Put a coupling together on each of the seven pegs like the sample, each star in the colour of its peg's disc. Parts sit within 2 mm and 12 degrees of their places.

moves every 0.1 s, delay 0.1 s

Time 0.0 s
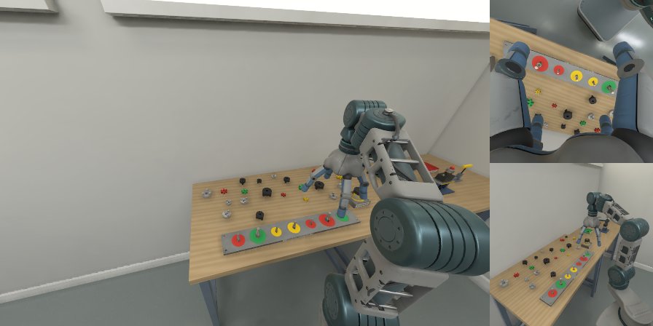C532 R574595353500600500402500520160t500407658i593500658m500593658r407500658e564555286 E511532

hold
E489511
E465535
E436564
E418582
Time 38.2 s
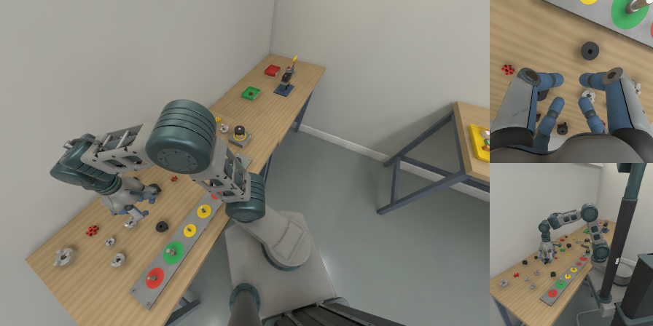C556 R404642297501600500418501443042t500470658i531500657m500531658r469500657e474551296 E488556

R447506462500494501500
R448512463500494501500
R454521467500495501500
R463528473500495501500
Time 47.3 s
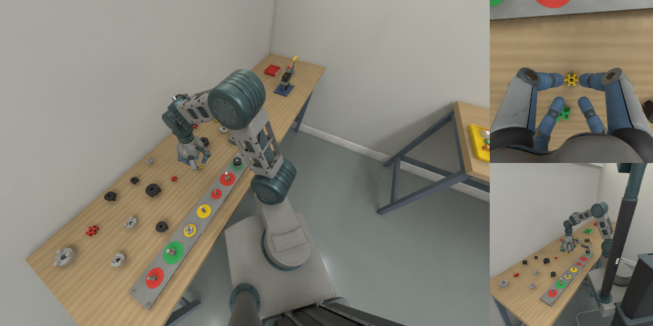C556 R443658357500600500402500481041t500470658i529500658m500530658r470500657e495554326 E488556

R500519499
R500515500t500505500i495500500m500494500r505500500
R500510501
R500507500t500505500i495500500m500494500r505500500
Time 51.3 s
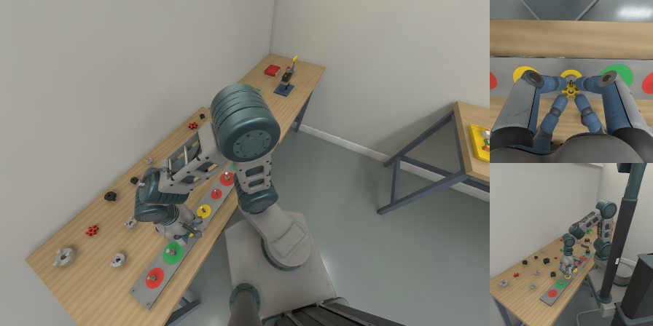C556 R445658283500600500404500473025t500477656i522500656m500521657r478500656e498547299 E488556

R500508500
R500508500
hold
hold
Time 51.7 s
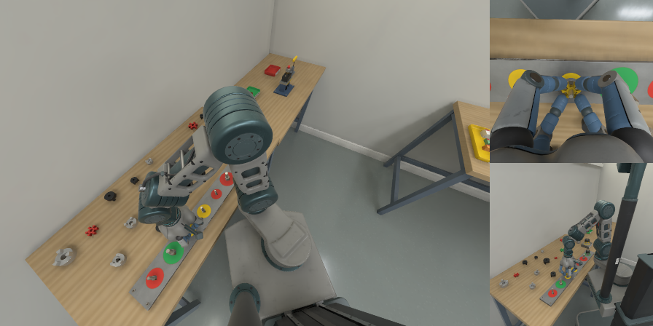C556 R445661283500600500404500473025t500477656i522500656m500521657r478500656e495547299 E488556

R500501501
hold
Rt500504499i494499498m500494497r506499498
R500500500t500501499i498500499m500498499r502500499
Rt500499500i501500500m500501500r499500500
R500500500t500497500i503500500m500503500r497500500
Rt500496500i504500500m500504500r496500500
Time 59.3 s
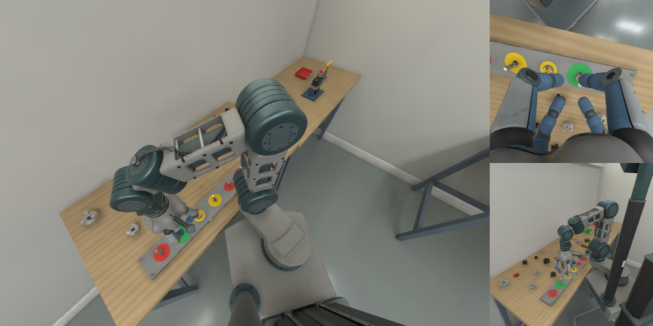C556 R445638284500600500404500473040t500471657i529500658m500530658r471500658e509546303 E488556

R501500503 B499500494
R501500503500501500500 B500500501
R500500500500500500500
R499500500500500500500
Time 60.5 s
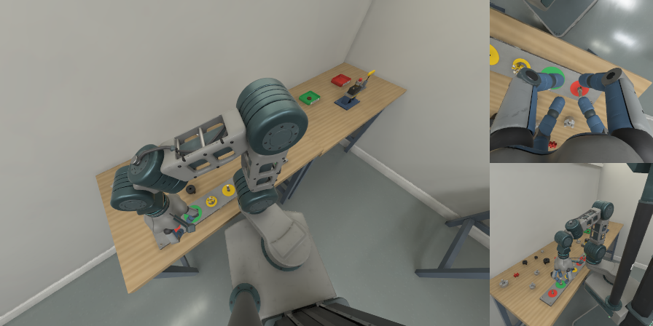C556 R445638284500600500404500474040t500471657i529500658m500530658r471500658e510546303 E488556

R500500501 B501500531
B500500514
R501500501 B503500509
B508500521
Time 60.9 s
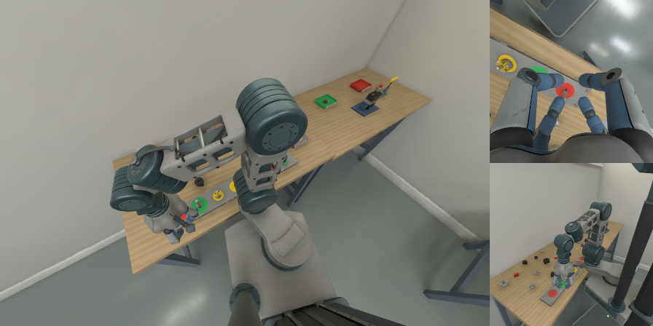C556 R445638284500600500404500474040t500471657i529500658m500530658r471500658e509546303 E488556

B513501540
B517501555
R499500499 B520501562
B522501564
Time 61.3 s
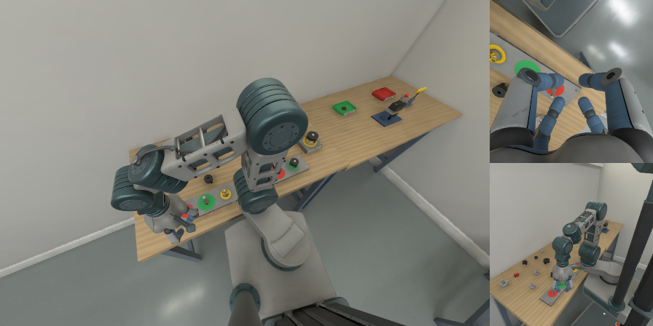C556 R445638284500600500404500474040t500471657i529500658m500530657r471500658e511546303 E488556

B521501561
B518501553
B514501540
B508500524
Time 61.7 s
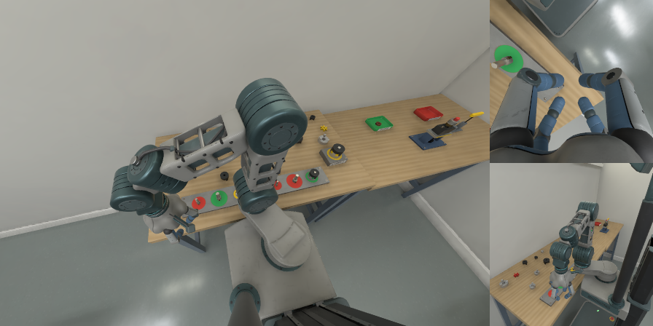C556 R445639284500600500404500474040t500471657i529500658m500530658r471500658e510546302 E488556

hold
R501500500
hold
hold
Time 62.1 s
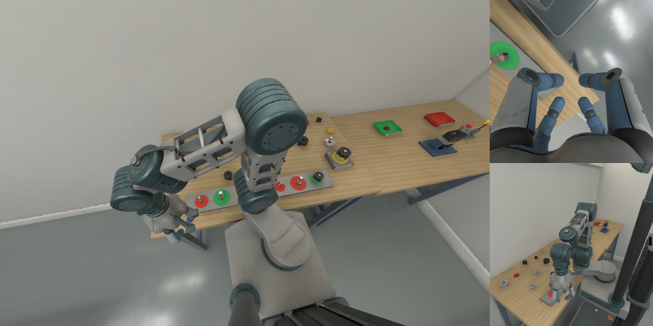C556 R445639284500600500404500474040t500471657i529500658m500530658r471500658e509546303 E488556

hold
hold
R502500506t500499500i501500500r499500500
R504500513
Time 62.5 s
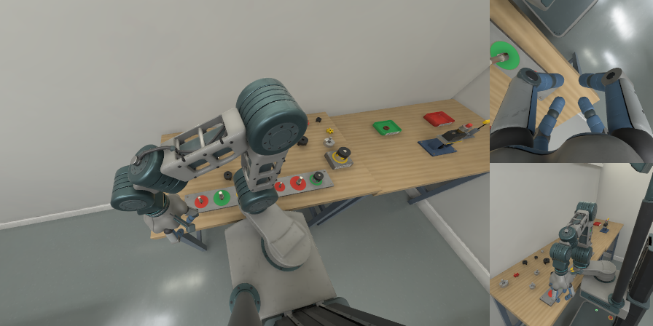C556 R445639284500600500404500473040t500471657i529500658m500530658r471500658e509546303 E488556

R509500526500499500500
R512500538500498500500
R516499549500497500500
R518500557500497500500
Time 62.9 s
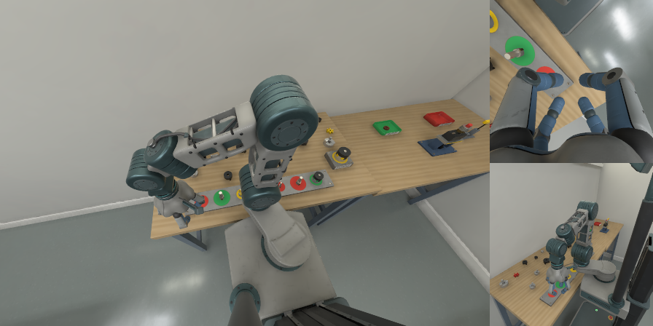C556 R449639297500600500404500471041t500470657i530500658m500530658r470500658e514546305 E488556

R520500561500498500500
R520500562501498500500
R520500562501497500500
R519500562501497500500
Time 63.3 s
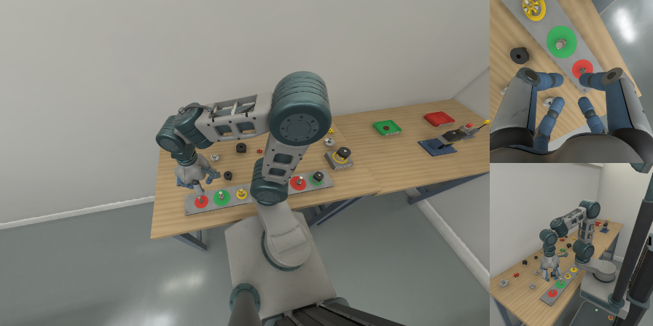C556 R458639323500600500405500468041t500470657i530500658m500530658r470500658e522546308 E488556

R519500562501497500500
R519500562501497500500
R519500562501497500500
R519500562501498500500
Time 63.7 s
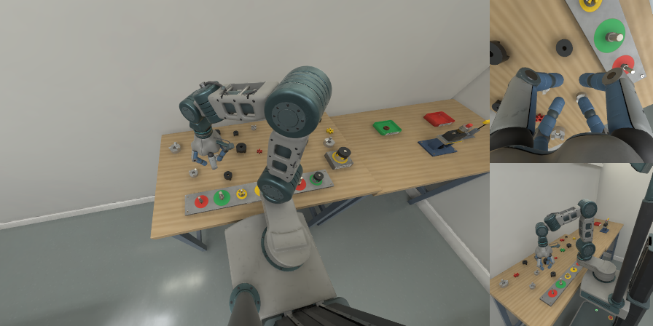C556 R466639349500600499407500463041t500470657i530500658m500530658r470500658e523546313 E488556

R519500562501498500500
R519500562501497500500
R518500563501497500500
R518503563501497500500
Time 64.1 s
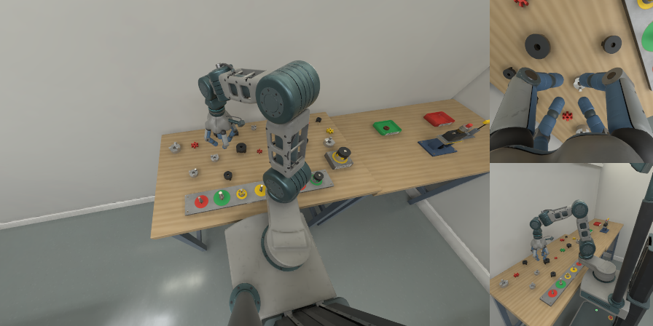C556 R475639376500600499409500460041t500470657i530500658m500530657r470500658e520548324 E488556

R518512562501497500500
R518521560501497500500
R515529553501498500500
R512533544501498500500
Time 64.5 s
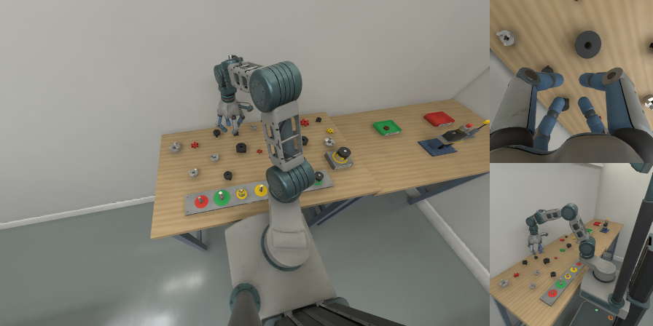C556 R483645402500600499410499456041t500470657i530500658m500530657r470500658e517556341 E488556

R507528530
R503518518
R500508508
hold
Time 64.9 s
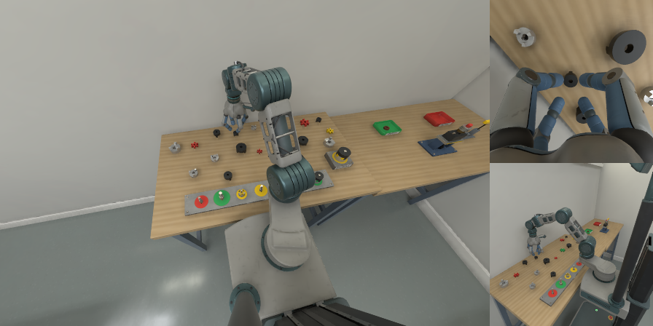C556 R486655413500600499411500454041t500470657i530500658m500530657r470500658e515564352 E488556

hold
R499500500
R499501500
R499507500
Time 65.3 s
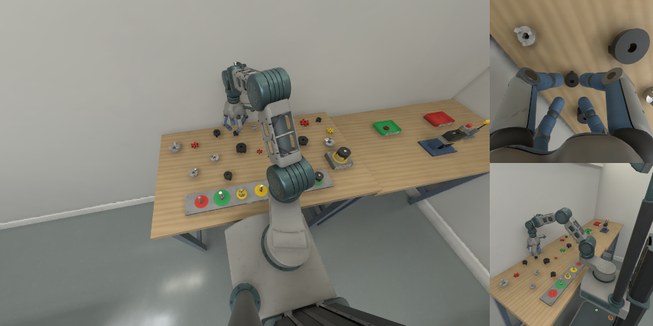C556 R486655414500600500411500454041t500470657i530500658m500530657r470500658e515565353 E488556

R500513499
R500518499501501500500
R500519499
R500516499
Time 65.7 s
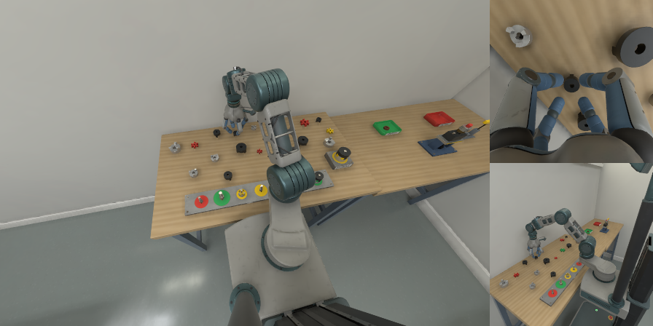C556 R486661413500600500411500455041t500470657i530500658m500530657r470500658e514566354 E488556

R500513500t500505500i495500500m500495500r505500500
R501510500
R500506500t500505500i495500500m500495500r505500500
R500503500t500501499i498500499m500498499r502500499
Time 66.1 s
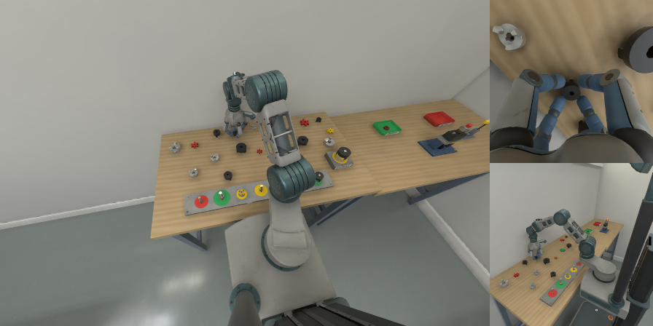C556 R486666413500600500411500455035t500473657i527500658m500527658r473500658e513568355 E488556

Rt500504499i494500498m500494498r506500498
Rt500501500i499500500m500499500r501500500
Rt500503499i495500498m500495498r505500498
Rt500506497i491500496m500491496r509500496
Rt500509496i486500494m500486494r514500494
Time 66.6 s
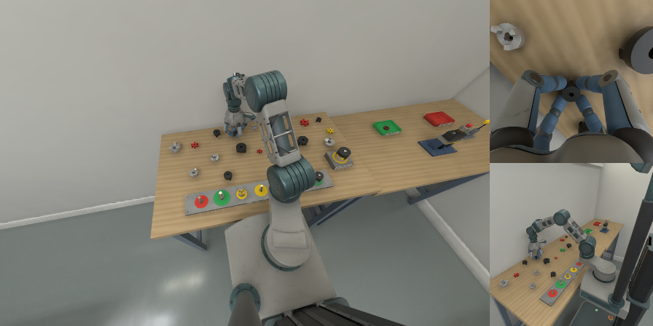C556 R486667413500600501411500455027t500476657i523500657m500523657r477500657e513568355 E488556

Rm500488495
Rt500507497r512500495
hold
hold
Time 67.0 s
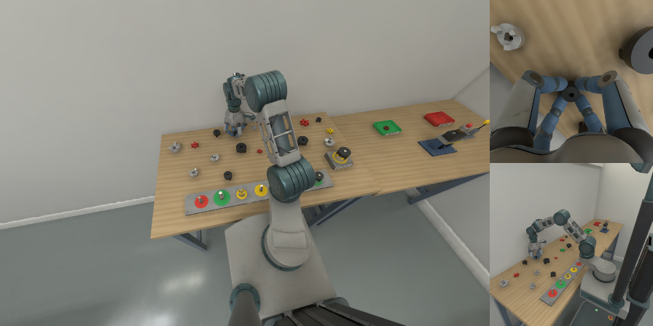C556 R486667413500600501411500455024t500478656i522500656m500521656r479500656e513568355 E488556

R500496500
R500491499
R501485494500502500500
R502480487500504500500
R503473474500508500500
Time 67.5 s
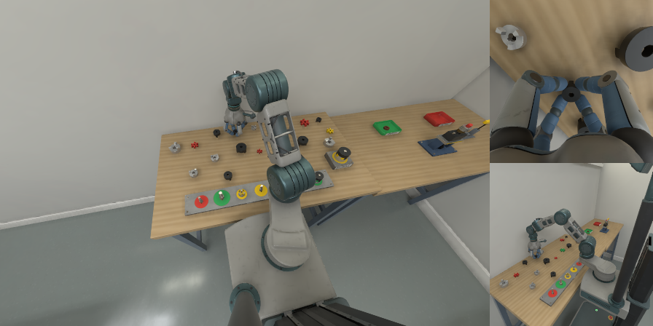C556 R486663412500600501410500456024t500478656i522500656m500521656r479500656e514566354 E488556

R504469462499513500500
R505477450499517500500
R506489441499519500500
R507497437499521500500
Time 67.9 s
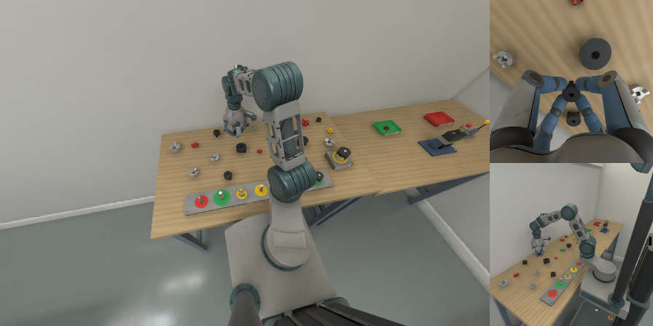C556 R488653398500600501404500472024t500478656i522500656m500521656r479500656e519555340 E488556

R507499436499521500500
R506500436499521500500
R506500436499521500500
R506500435499521499500e528495462
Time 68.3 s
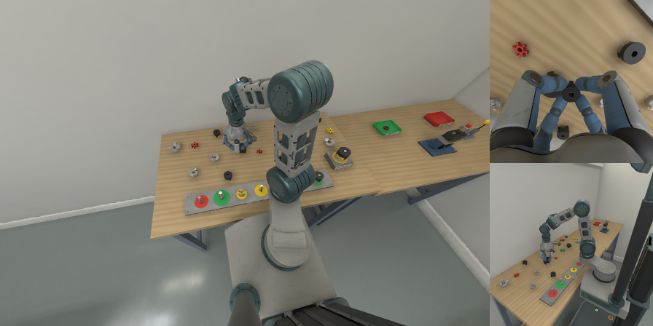C556 R491652371500600501400500503024t500478656i522500656m500521656r479500656e527547321 E488556

R507500436498521499500e535499470
R507500442498519500500e537501479
R506500447499518500500e536502488
R505500450499516500500e533501497
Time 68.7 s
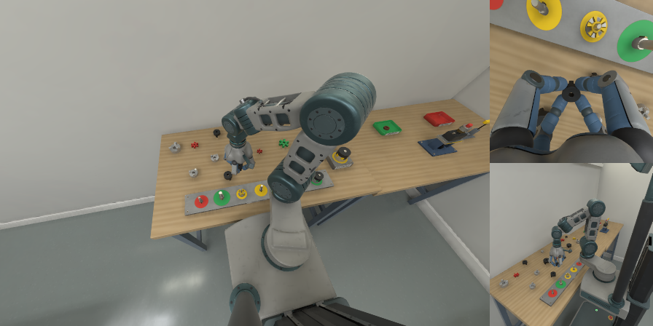C556 R493652345500600501405500532024t500478656i522500656m500521656r479500656e541546307 E488556

R505500453498515500500e527500502
R504502462498512500500e517499503
R502506474499508500500e506499502
R500506486499505500500e500499502
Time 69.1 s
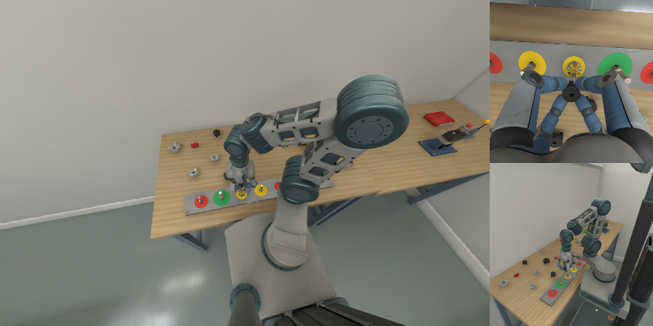C556 R495652325500600501414500552024t500478656i522500656m500521656r479500656e552547307 E488556

R501503494
R499501499
hold
hold
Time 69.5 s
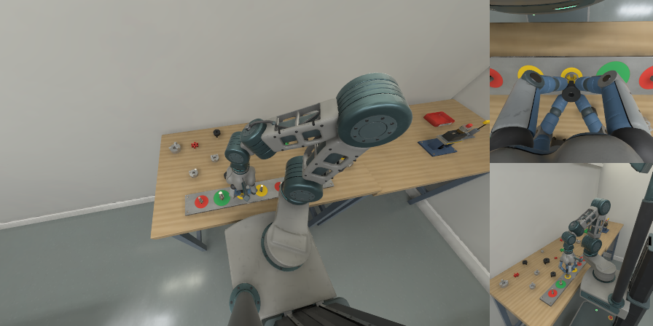C556 R496654322501600500417500556024t500478656i522500656m500521656r479500656e552547308 E488556

R500505500500499501500
R500511500
R500511500500499500500
R500507500
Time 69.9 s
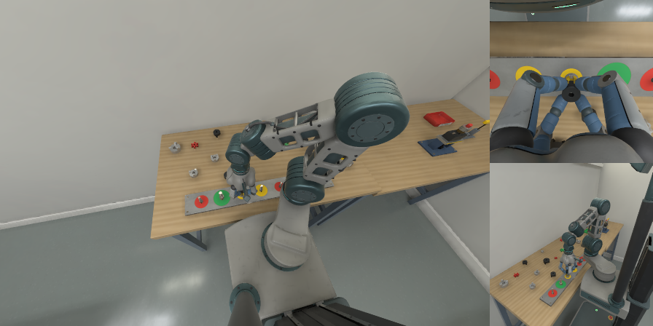C556 R495656322500600500416500555024t500478656i522500656m500521656r479500656e550546308 E488556

R500506500
R501506500
R500507500
R500507500
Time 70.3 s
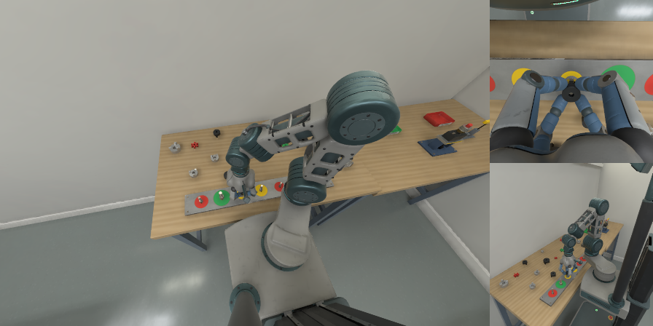C556 R495659322500600500416500554024t500478656i522500656m500521656r479500656e548546308 E488556

hold
R500501500
hold
hold
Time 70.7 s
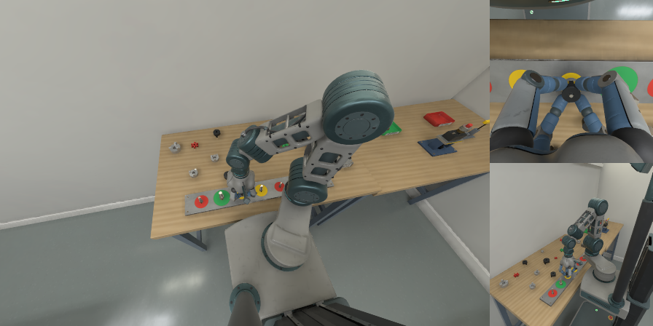C556 R495661322500600500416500554024t500478656i522500656m500521656r479500656e546546309 E488556

Rt500504499i491500496m500491496r509500496
R500499500t500501500i497500499m500497499r503500499
Rt500499500i501500500m500501500r499500500
Rt500497500i503500500m500503500r497500500e500501496
Rt500496500i504500500m500504500r496500500
R501497500
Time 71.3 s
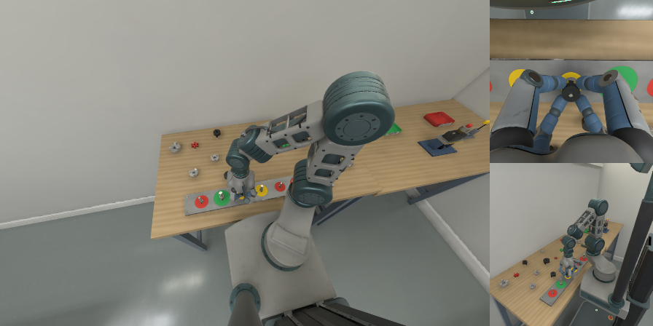C556 R496661322500600500416500555029t500475656i524500657m500523656r476500656e546546308 E488556

R500490502t500499500
R503482503t500495500i506500500m500507500r494500500e517500491
R513468507500501500500t500485501i516500501m500516501r484500501
R522459513500502500500m500515501
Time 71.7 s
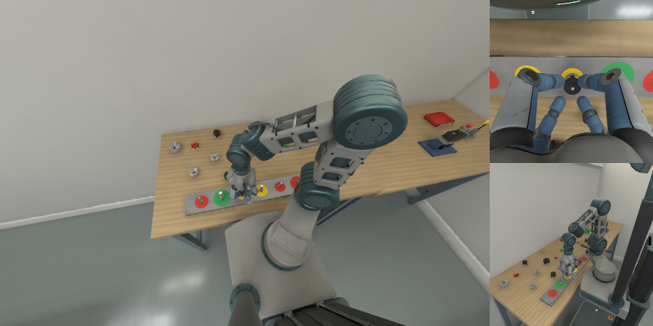C556 R497655323500600500416500555039t500470657i529500657m500529657r471500657e550546306 E488556

R532464521500503500500t500490500r489500500
R543475527500503499500t500496500i505500500m500505500r495500500
R550487532500504499500
R553496534500504500500
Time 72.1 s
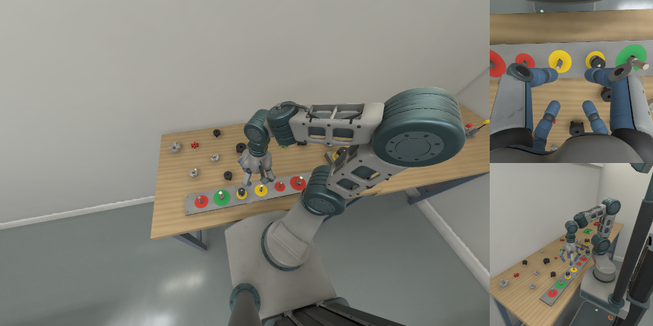C556 R509642330500600500418499557065t500458657i542500658m500542658r458500657e566546297 E488556

R554500535500504499500
R555501535500504499500
R554501535500505499500
R554501535501505499500
